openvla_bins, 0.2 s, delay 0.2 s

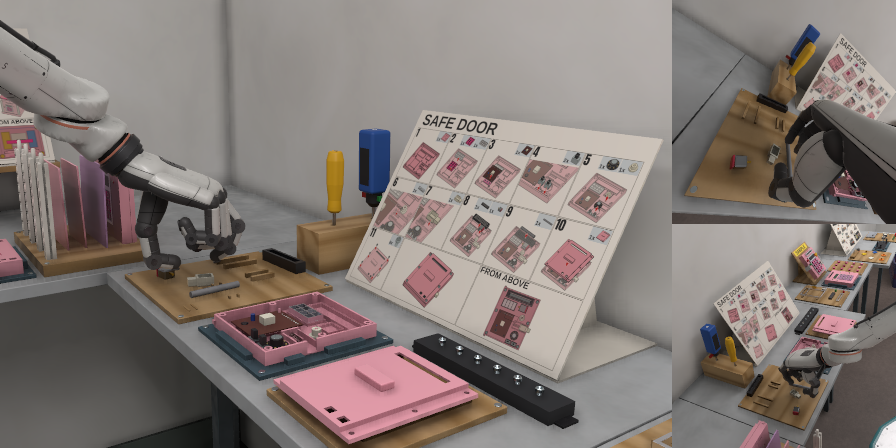R -211 65 1075, 8 96 28, 94 -16 28, 24, tips 23 35 155, 23 99 157, 9 61 105, -15 57 94, -31 56 84. Base. Camera 362, 1 -97 -25

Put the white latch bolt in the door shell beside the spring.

129 134 132 128 128 128 46 128 128 128 128 128 128 128 128 128 128 128 128 128 128 128 128 128 128
